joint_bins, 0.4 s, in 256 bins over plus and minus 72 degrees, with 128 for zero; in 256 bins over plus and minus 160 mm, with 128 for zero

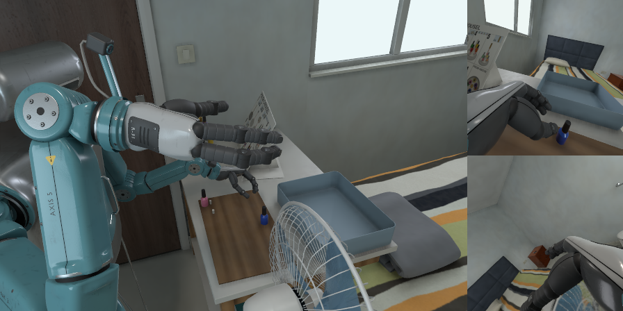R joints 85 39 -14 121 31 -108 116, 521 -299 641, 86 48 -18, 48 -87 -6, 96, tips 15 -12 123, 21 106 124, 4 106 125. L joints 9 13 3 110 13 -52 66, 558 265 116, 56 -56 -62, -71 -71 0, 28, tips 15 -26 125, 23 -68 126, 6 -68 126. Torso joints 318. Base. Camera 507 -663 805, 0 87 -50, 100 -3 -5

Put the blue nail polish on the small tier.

128 128 128 128 128 128 128 255 128 128 128 128 128 128 128 128 128 129 126 127 125 125 130 128 73 128 128 128 128 128 128 128 128 128 128 128 128 128
